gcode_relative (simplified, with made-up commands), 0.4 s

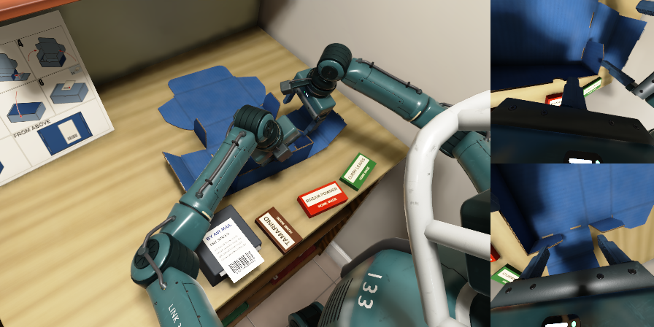R 563 -255 92, 22 1 -98, 98 1 22, 92. L 475 -160 86, 2 -60 -80, 1 -80 60, 0. Base. Camera 113 269 758, 45 -39 -80, -50 -85 13

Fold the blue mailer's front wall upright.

T1 G91 G1 X15.0 Y0.5 Z20.9 A-0.3 B0.6 C0.5 S92.4
T2 G91 G1 X0.4 Y0.8 Z-3.2 A0.0 B0.0 C0.0 S1.5
